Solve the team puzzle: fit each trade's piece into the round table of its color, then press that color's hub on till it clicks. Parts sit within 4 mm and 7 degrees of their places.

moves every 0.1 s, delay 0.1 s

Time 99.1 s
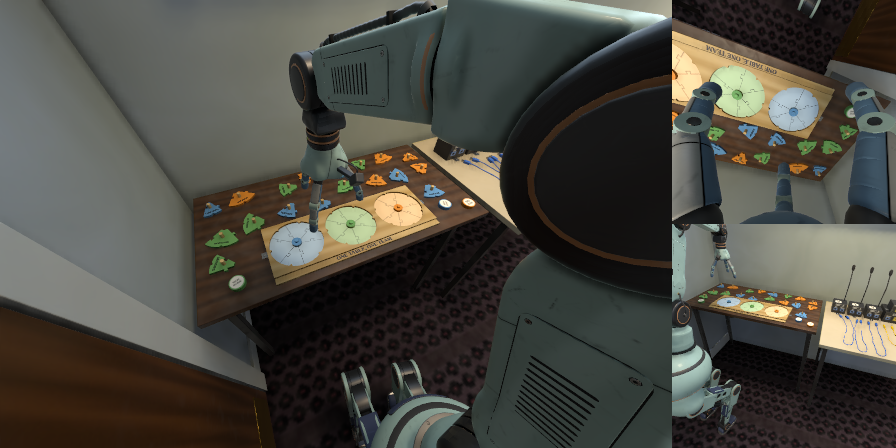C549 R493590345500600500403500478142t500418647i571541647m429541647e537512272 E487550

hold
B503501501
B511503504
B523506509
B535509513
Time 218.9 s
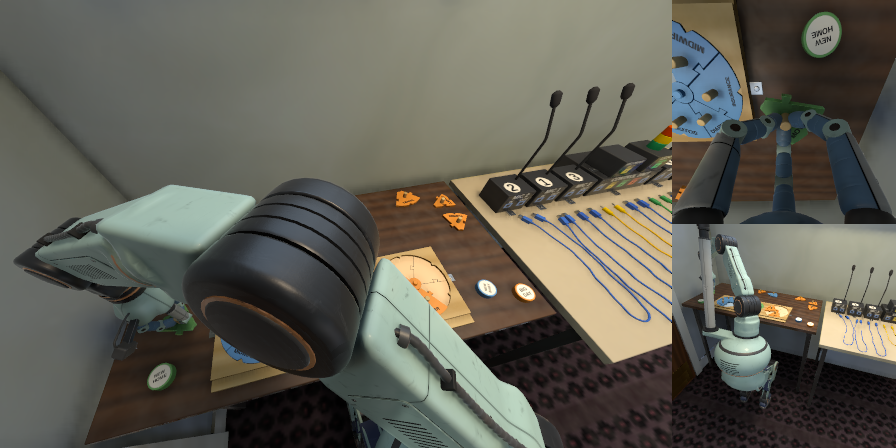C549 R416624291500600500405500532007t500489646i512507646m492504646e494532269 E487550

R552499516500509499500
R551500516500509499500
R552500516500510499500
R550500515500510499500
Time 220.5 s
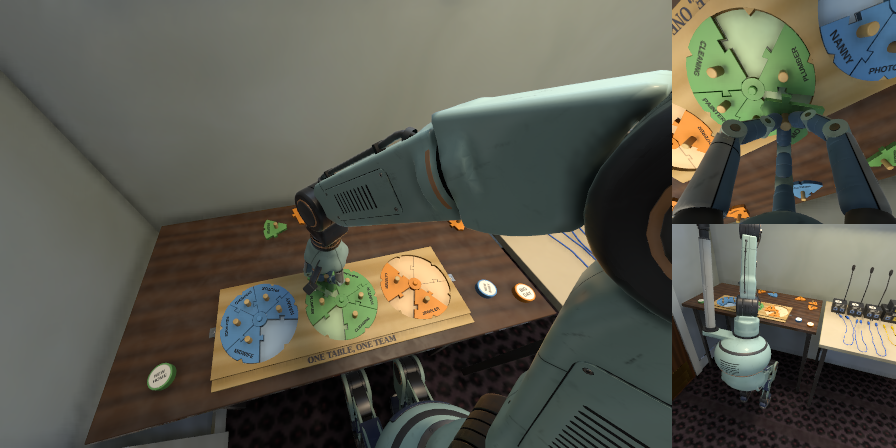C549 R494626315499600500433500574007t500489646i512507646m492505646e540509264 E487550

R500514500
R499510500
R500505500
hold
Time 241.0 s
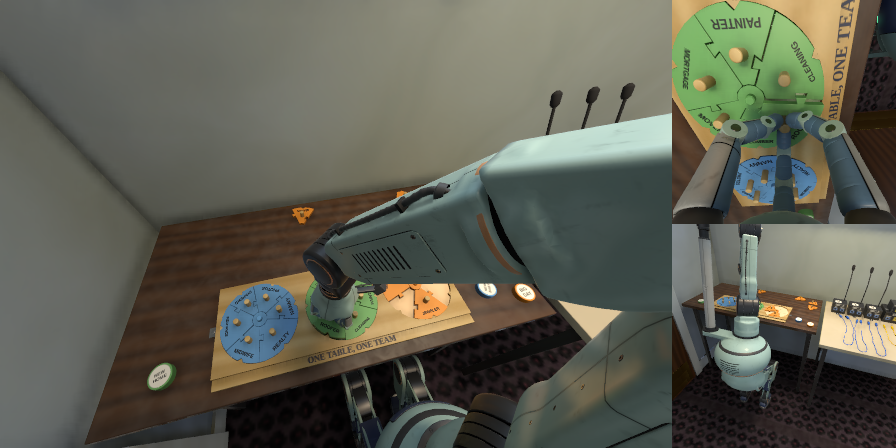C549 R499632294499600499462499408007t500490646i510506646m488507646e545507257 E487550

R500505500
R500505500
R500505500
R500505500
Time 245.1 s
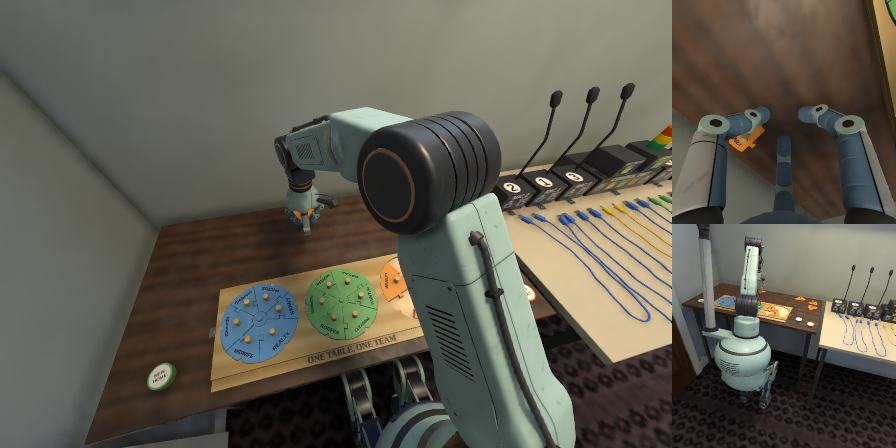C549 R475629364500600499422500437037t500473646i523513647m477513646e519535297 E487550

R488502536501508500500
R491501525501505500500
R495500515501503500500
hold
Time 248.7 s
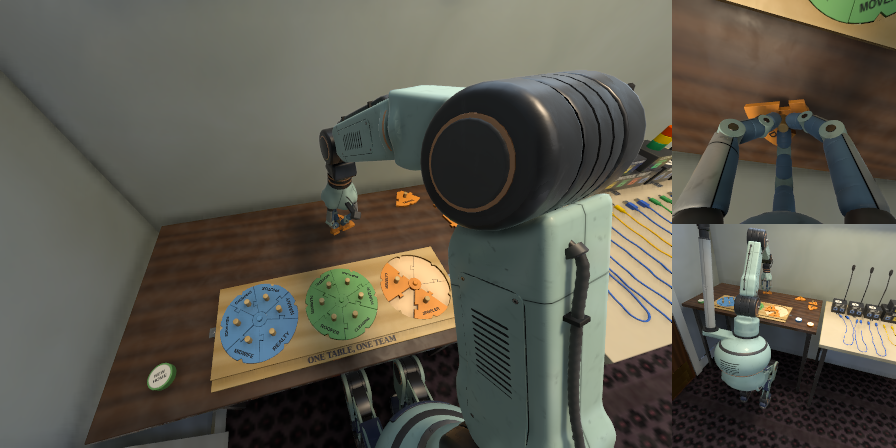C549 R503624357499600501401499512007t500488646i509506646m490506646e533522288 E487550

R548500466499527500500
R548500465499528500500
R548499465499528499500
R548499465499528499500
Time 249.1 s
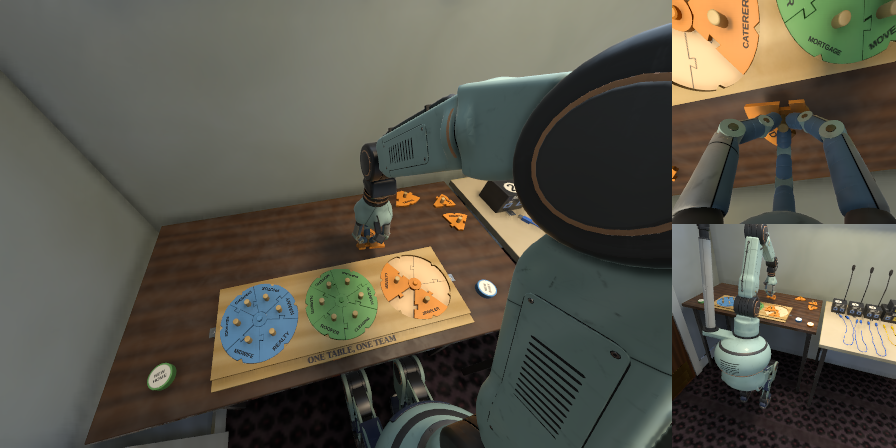C549 R524624342499600500414499551007t500488646i509506646m490506646e542513274 E487550

R548500466499527499500
R548500467499527499500
R548500466499527500500
R546500468500526499500
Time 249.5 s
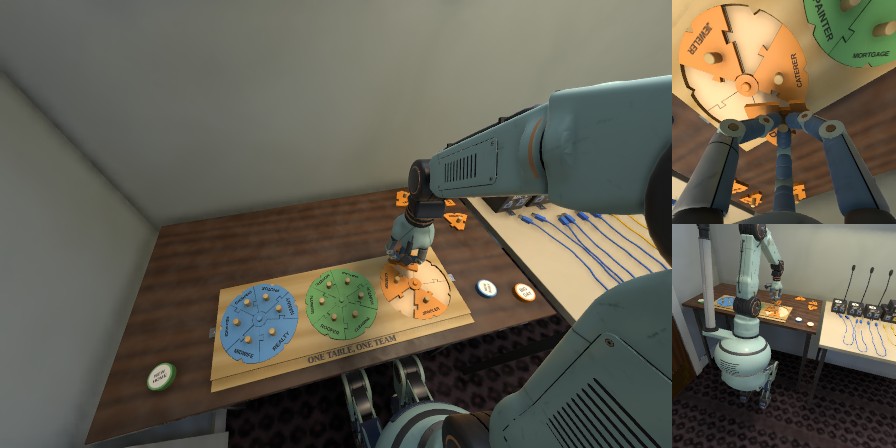C549 R545624327499600500442500582007t500488646i509506646m490506646e547508261 E487550

R542500470499524499500
R535500475499520499500
R525503483499514499500
R515507491500508499500
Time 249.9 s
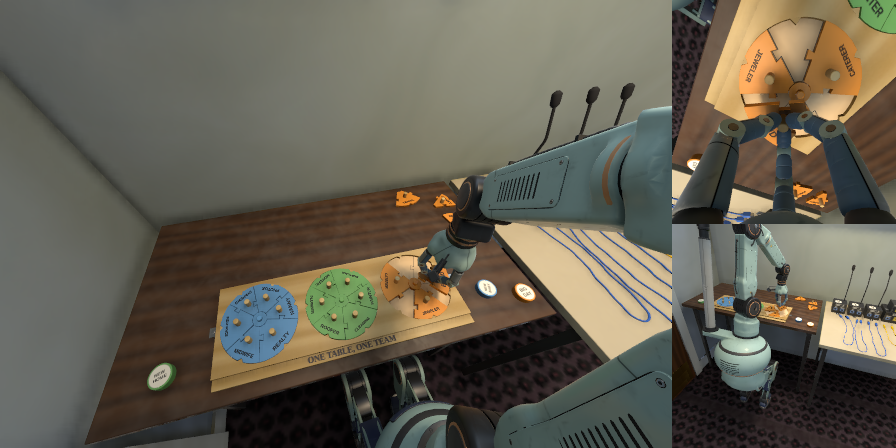C549 R562624315499600500472500596007t500488646i509506646m490506646e546506251 E487550

R507513497500503499500
R502516499
R500514500499500500500
R500510500
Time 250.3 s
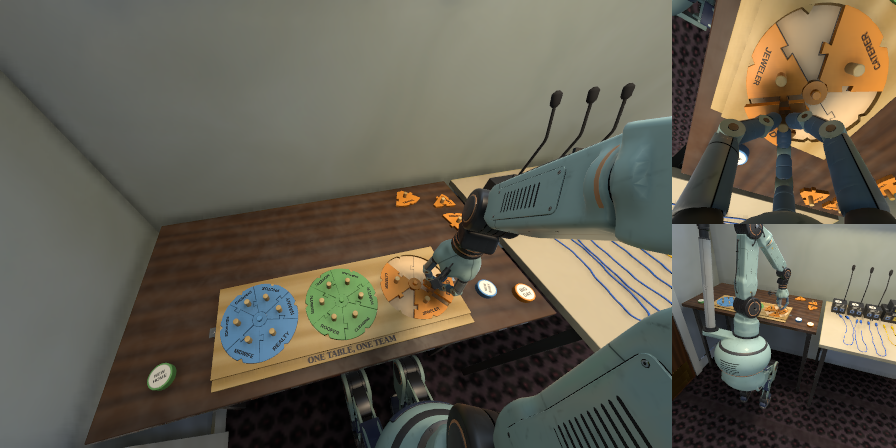C549 R564630313500600500477500597007t500488646i509506646m490506646e547506253 E487550

R500505500
hold
hold
hold
R500501500500501499500
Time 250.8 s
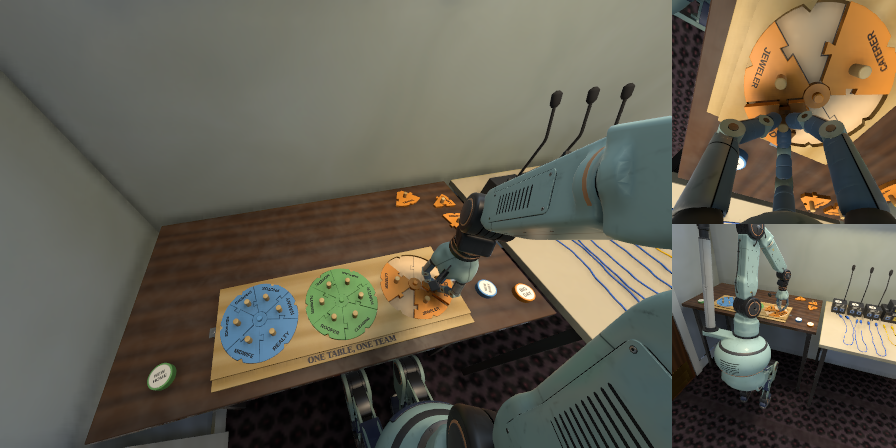C549 R564632313500600499477501597007t500488646i509506646m490506646e547507256 E487550

R500502500500501498500
R500503500
R500504500
R500505500
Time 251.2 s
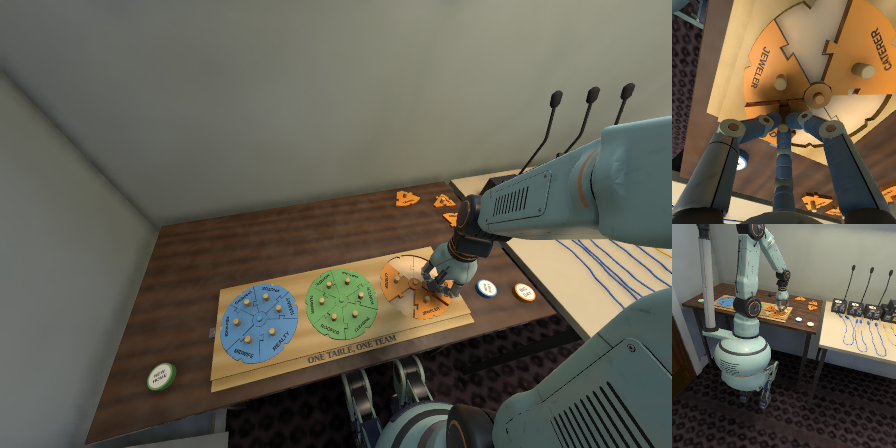C549 R564633313502600499478501598007t500488646i509506646m490506646e547507256 E487550

R500505500
R500505500
R500505500
R500503500
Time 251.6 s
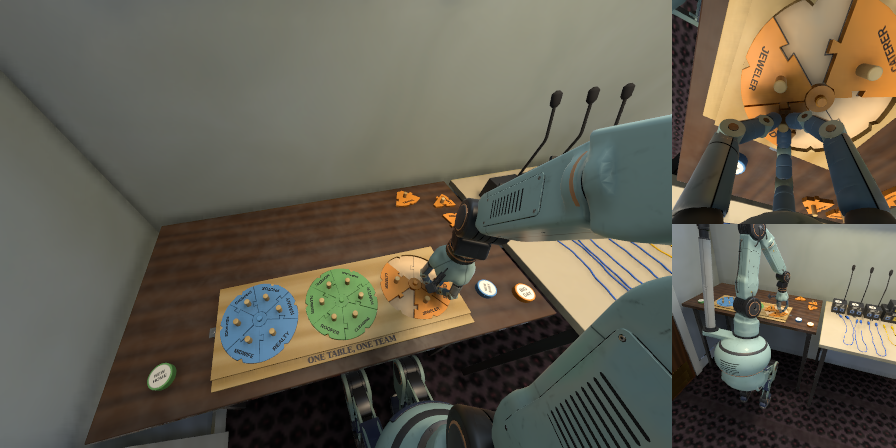C549 R564635313502600499478501598007t500488646i509506646m490506646e548507258 E487550

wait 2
Rt500508496i491494495m510494494
Rt500501500i499500500m501500500
Rt500498500i502501500m498501500
Rt500497500i502501500m498501500
hold
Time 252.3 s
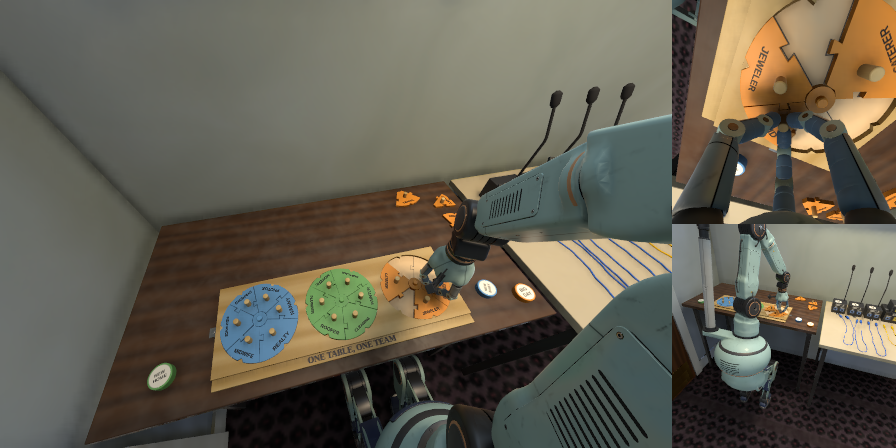C549 R564635313502600499478501598010t500486647i511506647m489507646e548507259 E487550

hold
Ri501501500
Ri502501500m499501500
hold
Rt500499500i502501500m498501500
hold
R500498500t500489500i510506500m490505500
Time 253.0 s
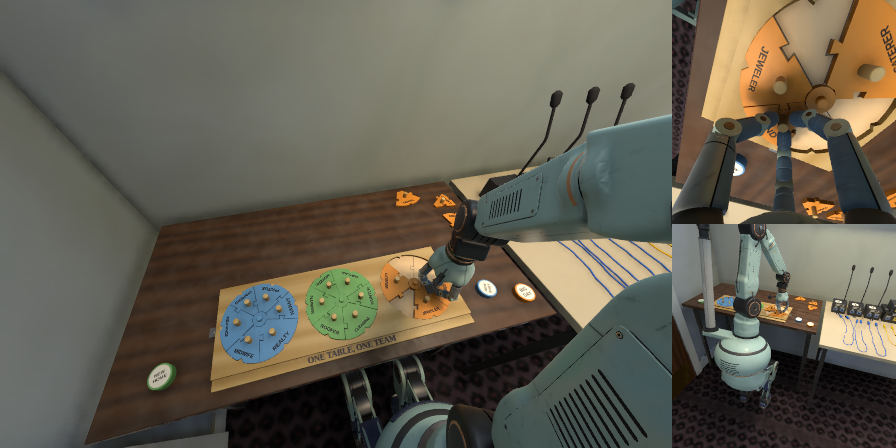C549 R564636313502600499478501598016t500484646i514508646m486508646e548507259 E487550

R500494500
R500488500
R500483500
R501483503
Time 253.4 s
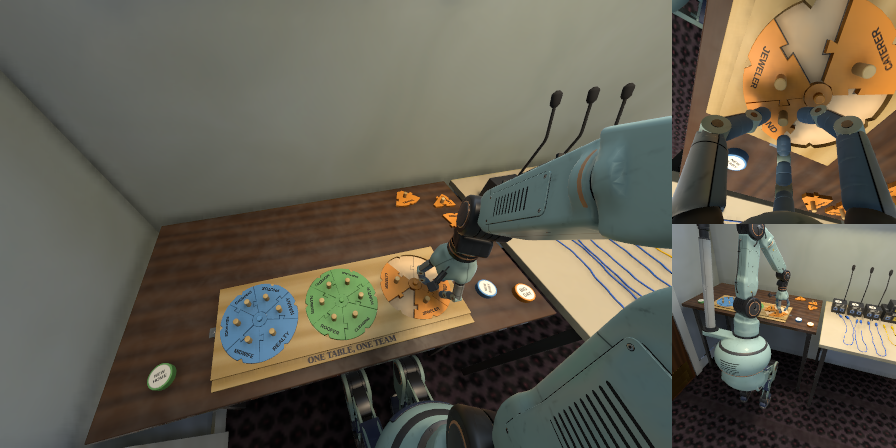C549 R564632313502600500478501598036t500474646i523513646m478513646e547507256 E487550

R503487509500498500500
R507493519500494500500
R512499532500491500500
R516502542500489500500
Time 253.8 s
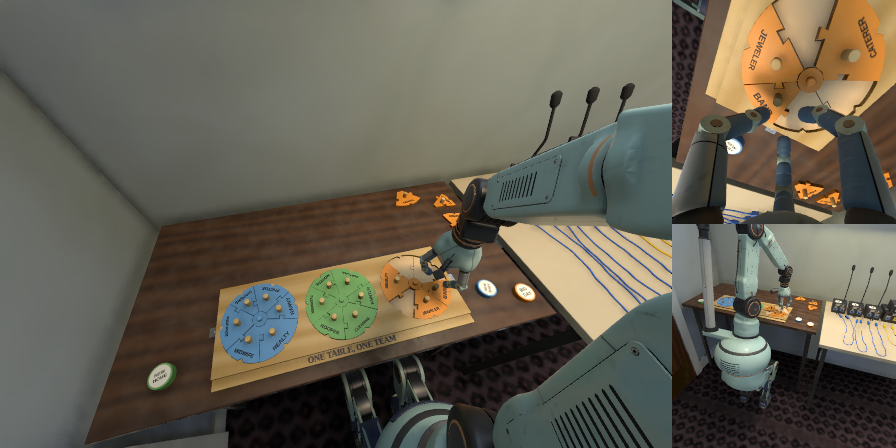C549 R566627319502600500472501596038t500473646i523514646m477513646e547507256 E487550

R518502546500488500500
R518502547500487500500
R517502547500487500500
R518502548501487500500
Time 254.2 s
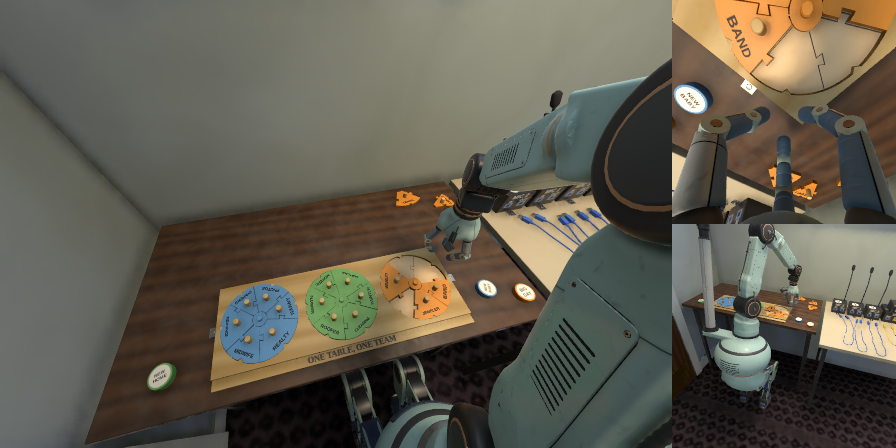C549 R574628339501600499455501589038t500473646i523514646m477513646e552512272 E487550

R518502548501487500500
R517502548501487500500
R518502548501487500500
R518502547501487500500
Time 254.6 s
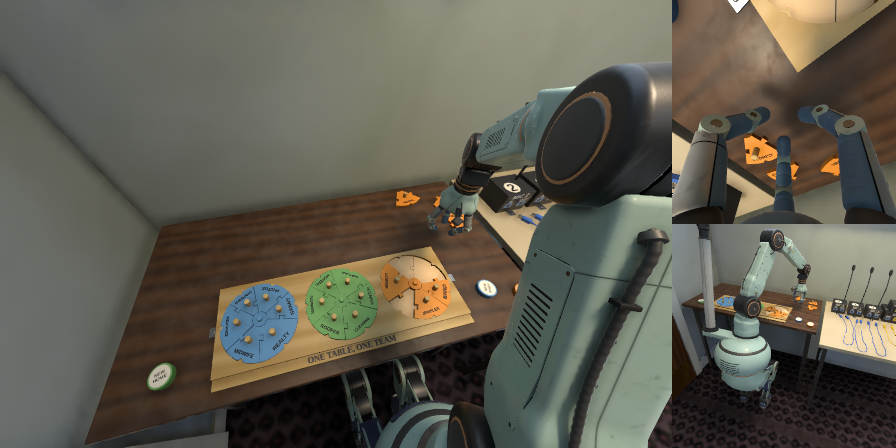C549 R582629360501600499438501579038t500473646i523514646m477513646e557521288 E487550

R518502547501487500500
R517502548501487500500
R517502548501487500500
R517502545501488500500
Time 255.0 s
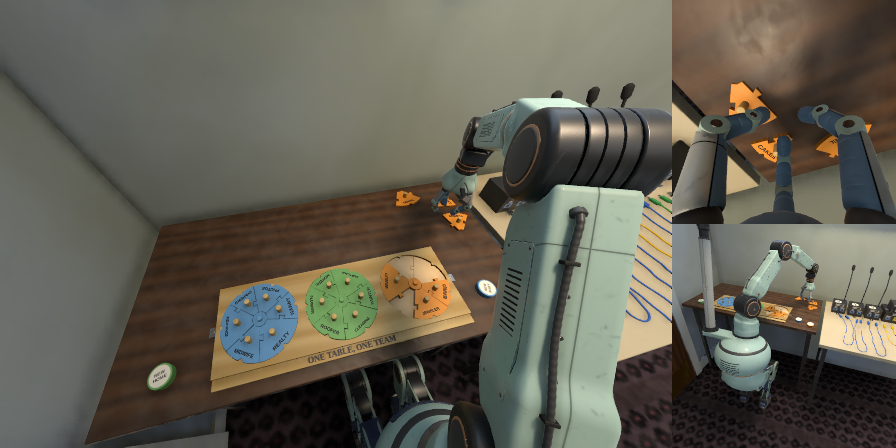C549 R589629381500600499424501565038t500473646i523514646m477513646e563534303 E487550

R515502540501490500500
R511501530501492500500
R507500519501495500500
R504500511501497500500
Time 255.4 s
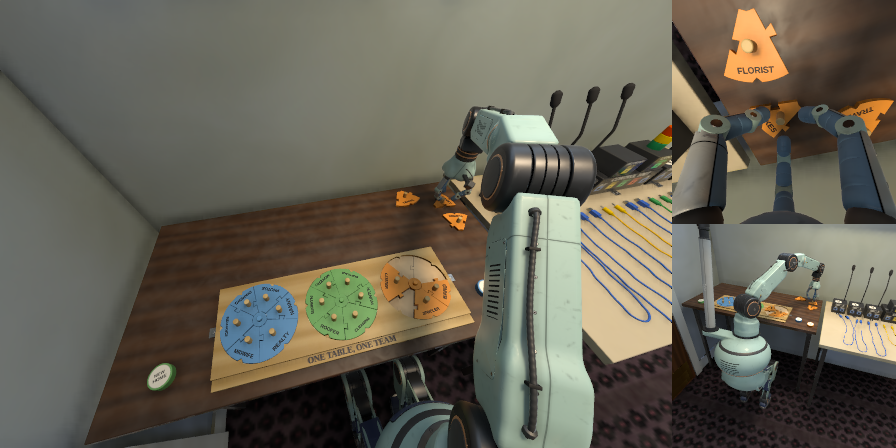C549 R595630396500600499416500554038t500473646i523514646m477513646e569550314 E487550

hold
hold
hold
R500502500t500504500i496498500m504498500
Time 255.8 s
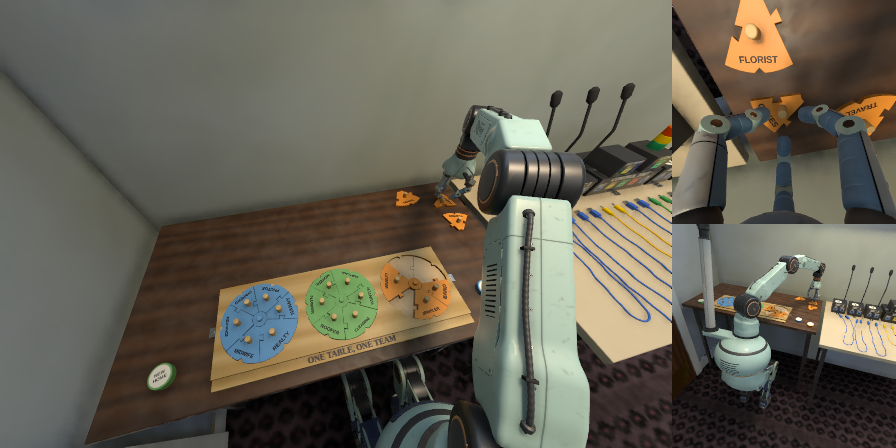C549 R596630398500600500415500552038t500473646i523514646m477513646e570554316 E487550

R501505500
R501509500t500504500i496497500
R501511500t500504500i496497500m504498500
R500512500t500504500i496497500
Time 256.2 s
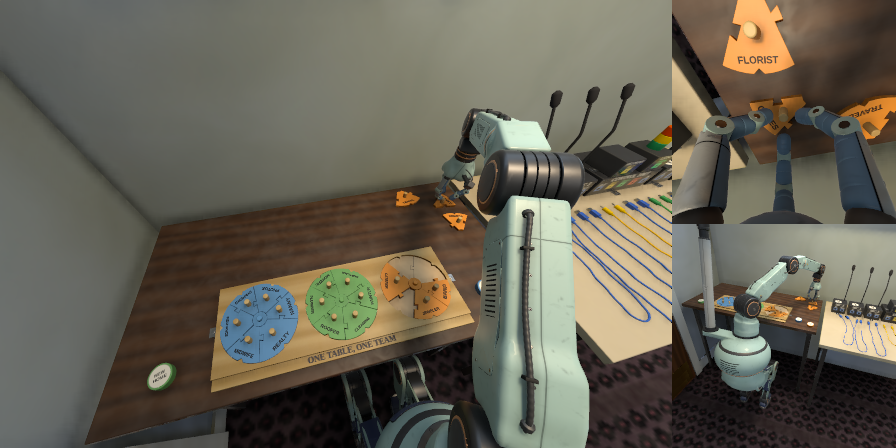C549 R596633398500600500415500552029t500478646i520511646m480511646e570554317 E487550

R500511500t500504500i496498500m504498500
R500508500t500504500i496498500m504498500
R500504500t500504500i496498500m504498500
R500502500t500504500i496498500m504498500
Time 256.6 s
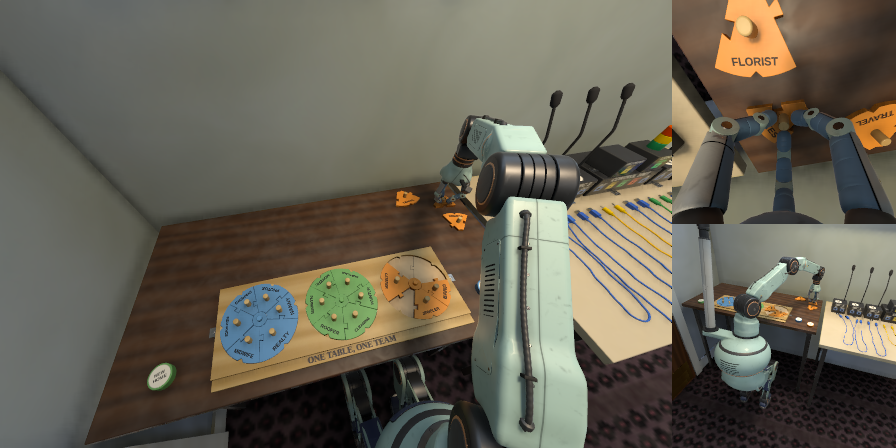C549 R596637398500600500415500552019t500483646i515509647m485509646e571556317 E487550

R500501500t500504500i496497500m504498500
Rt500504500i496497500m504498500
Rt500504500i496497500m504498500
Rt500501500i498499499m501499499
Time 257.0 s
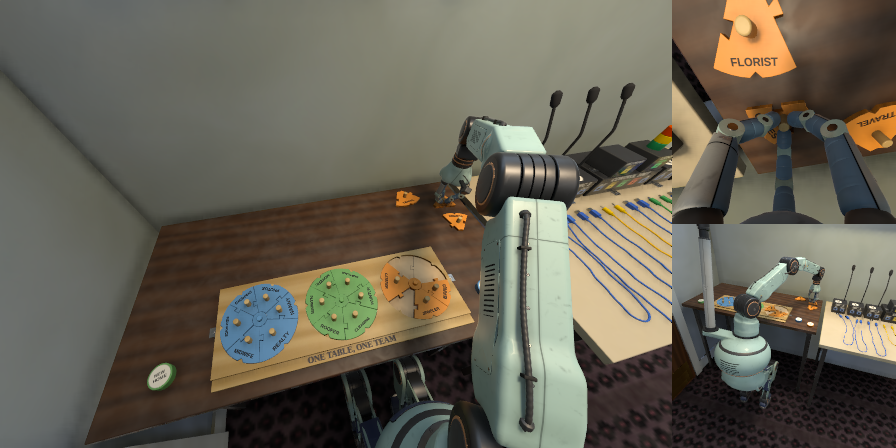C549 R596637398500600500415500552010t500487647i511506647m488507647e571556317 E487550

Rt500506497i491495495m508495495
R500499500t500512493i484491489m516491490
R500494500t500515491i480489486m520489487
R500487500
R500478500
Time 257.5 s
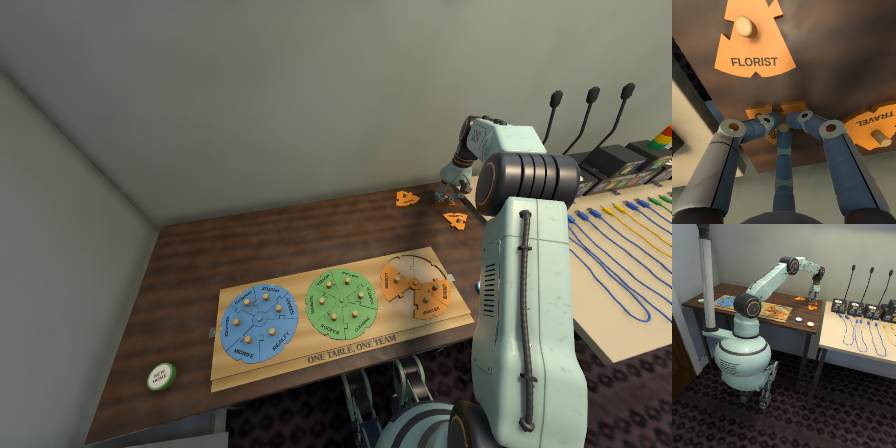C549 R596635398500600500415500552007t500489646i510505646m489506646e570555317 E487550

R500473499500501500500
R498477495500504500500
R494483490500509500500
R488491480499517500500
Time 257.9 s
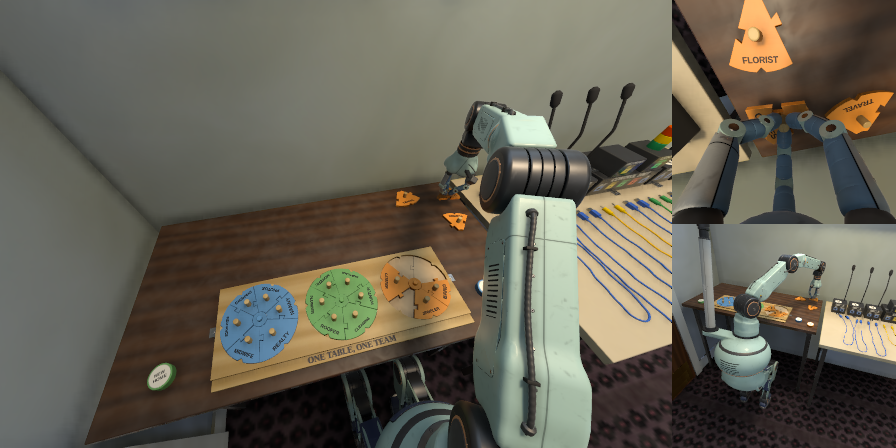C549 R596626397500600500416500554007t500489646i509505646m489506646e570551315 E487550

R484497471499524500500
R481499465500529500500
R479500463500532500500
R478500462499533500500
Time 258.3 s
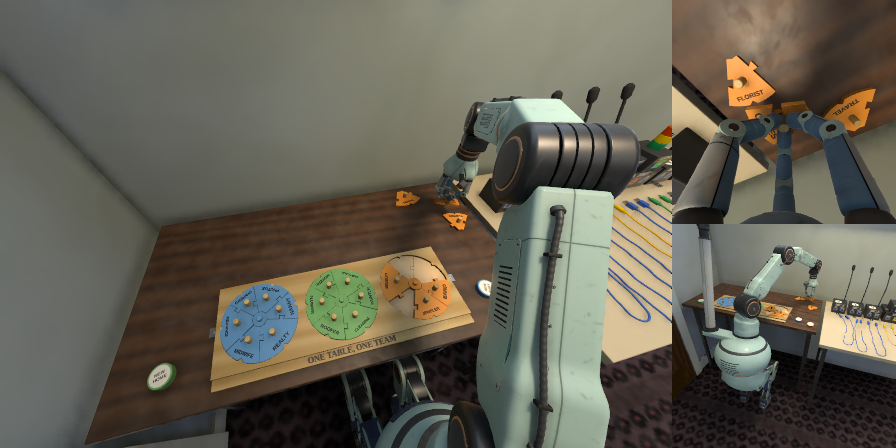C549 R588624384500600500444500583007t500489646i509505646m489506646e563534303 E487550

R479500462499532501500
R479499461500532501500
R478499462500532500500
R478500463499533500500
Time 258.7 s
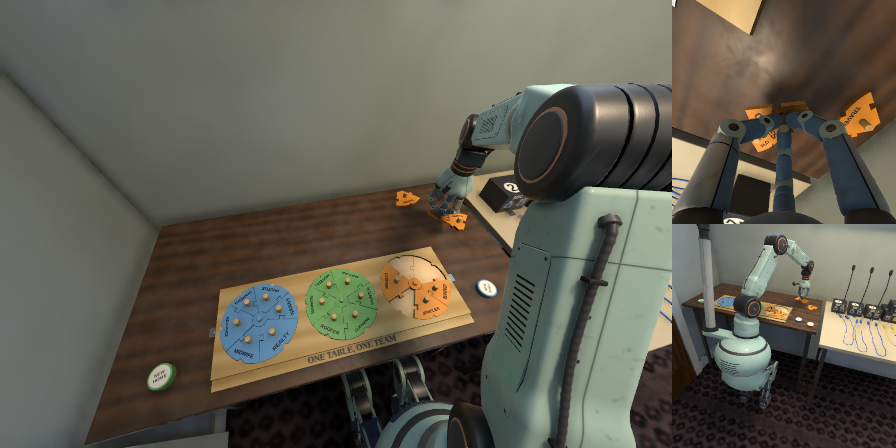C549 R580624369500600501482499598007t500489646i509505646m489506646e558525294 E487550

R479500463499532501500
R479499463499532501500
R479499463499532500500
R480500463499532500500
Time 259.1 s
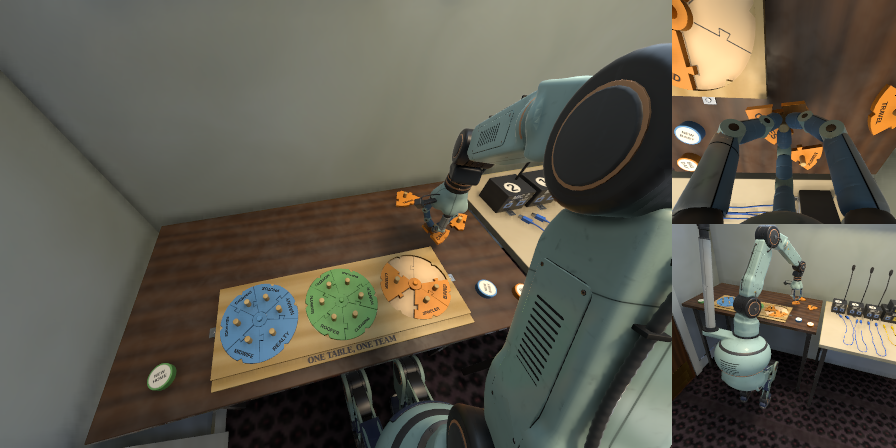C549 R571624353500600500531500595007t500489646i509505646m490506646e553516281 E487550

R480500463500532501500
R479500463500532501500
R478499462499532501500
R479499463499532501500
